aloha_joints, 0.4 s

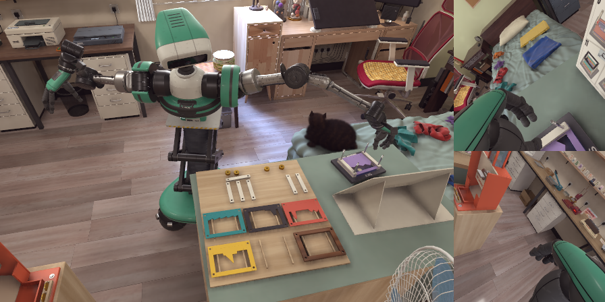R joints 132 102 -71 127 -100 115 -126, 327 -449 309, 0 0 -100, 76 -65 0, 96, tips 15 -12 123, 21 106 124, 4 106 125, -13 107 122, -28 104 102. L joints -16 120 -44 45 131 -54 65, 246 874 122, -2 -3 -100, 40 -92 2, 24, tips 16 -27 124, 24 -66 125, 7 -66 125, -10 -40 66, -21 -40 59. Torso joints 191. Base. Camera 1248 294 925, -75 -7 -66, -9 100 0
[-0.277, 2.093, -0.769, 0.781, 2.283, -0.943, 1.136, 0.25, 0.016, -0.027, 0.124, 0.024, -0.066, 0.125, 0.007, -0.066, 0.125, -0.010, -0.040, 0.066, -0.021, -0.040, 0.059, 2.312, 1.772, -1.246, 2.225, -1.747, 2.015, -2.200, 1.00, 0.015, -0.012, 0.123, 0.021, 0.106, 0.124, 0.004, 0.106, 0.125, -0.013, 0.107, 0.122, -0.028, 0.104, 0.102, 0.191, 0.000, 0.000, 0.000]

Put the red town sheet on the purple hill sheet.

[-0.029, 2.345, -0.900, 1.249, 2.228, -0.706, 1.087, 0.25, 0.015, -0.027, 0.124, 0.024, -0.066, 0.125, 0.007, -0.066, 0.125, -0.010, -0.041, 0.065, -0.021, -0.040, 0.059, 2.311, 1.771, -1.247, 2.227, -1.747, 2.015, -2.197, 1.00, 0.015, -0.012, 0.123, 0.021, 0.106, 0.124, 0.004, 0.106, 0.125, -0.013, 0.107, 0.122, -0.028, 0.104, 0.102, 0.191, 0.000, 0.000, 0.000]
